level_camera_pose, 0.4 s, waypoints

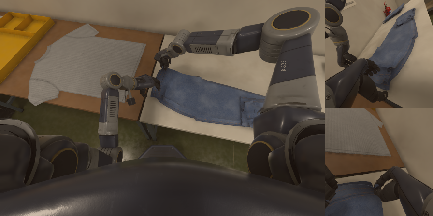R 11 553 503, 5 100 -7, -56 8 83, 0, tips 15 37 125, 22 52 126, 9 52 127, -12 47 122, -28 49 109. L -57 573 349, 18 98 11, -86 21 -46, 63, tips 15 -8 124, 21 -86 125, 4 -86 125, -12 -86 122, -27 -88 109. Base. Head 0 66. Camera 1458, 0 91 40, 100 0 0
R503638376505600493444508583000t500500500i500500500m500500500r500500500l500500500 L486643337518598511414521454063t500500500i500500500m500500500r500500500l500500500 B500500500 E500500

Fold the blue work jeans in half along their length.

R504635374503600496440504580000t505538480i497478489m497487493 L484640338519598507408521467063m500499500l499500501
